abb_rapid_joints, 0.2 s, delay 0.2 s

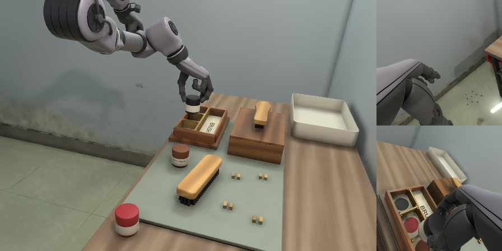R joints -9 0 85 -36 -60 69, 385 -353 134, -2 -1 -100, 56 -83 0, 39, tips 15 18 124, 23 73 125, 5 73 125, -12 42 57, -28 39 51. L joints 29 -17 56 158 50 -168, 623 -12 218, 0 0 -100, -100 0 0, 96, tips 15 12 123, 26 -105 124, 5 -106 125, -16 -106 122, -40 -102 103. Torso joints 739. Base. Camera -520 -649 479, 86 29 -42, 35 -93 7
T_ROB_R: MoveAbsJ [-9.2,-0.1,85.4,-36.0,-59.5,69.4], vmax, fine, tool0;
T_ROB_R: g_MoveTo 39.3;
T_ROB_R: Set_thumb [14.9,18.4,124.3];
T_ROB_R: Set_index [22.8,72.8,125.3];
T_ROB_R: Set_middle [5.0,72.5,124.8];
T_ROB_R: Set_ring [-11.7,42.1,56.5];
T_ROB_R: Set_little [-27.6,39.4,51.2];
T_ROB_L: MoveAbsJ [29.3,-17.0,56.0,157.7,50.1,-167.7], vmax, fine, tool0;
T_ROB_L: g_MoveTo 96.0;
T_ROB_L: Set_thumb [15.0,12.0,123.1];
T_ROB_L: Set_index [25.9,-105.4,124.4];
T_ROB_L: Set_middle [5.0,-106.2,125.3];
T_ROB_L: Set_ring [-16.1,-106.3,121.7];
T_ROB_L: Set_little [-39.7,-102.0,103.2];
Set_torso [738.6];
Set_base [0.0,0.0,0.0];

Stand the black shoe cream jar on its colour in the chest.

T_ROB_R: MoveAbsJ [7.3,-1.0,65.0,-38.9,-56.8,72.5], vmax, fine, tool0;
T_ROB_R: g_MoveTo 24.5;
T_ROB_R: Set_thumb [17.8,45.2,117.3];
T_ROB_R: Set_index [21.9,59.4,122.4];
T_ROB_R: Set_middle [5.0,59.1,120.7];
T_ROB_R: Set_ring [-11.6,42.1,56.4];
T_ROB_R: Set_little [-27.3,39.5,51.2];
T_ROB_L: MoveAbsJ [29.3,-17.0,56.0,157.8,50.2,-167.7], vmax, fine, tool0;
Set_base [0.1,0.1,0.0];
